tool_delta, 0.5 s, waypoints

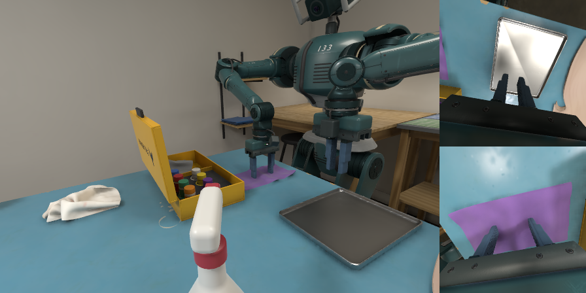R 129 321 735, 0 100 -1, -88 -1 -47, 62. L 260 212 495, 0 100 -1, 46 -1 -89, 20. Base. Camera 338, -2 29 96, 100 6 0

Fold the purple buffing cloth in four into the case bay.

R500500506500500500500 L500500500
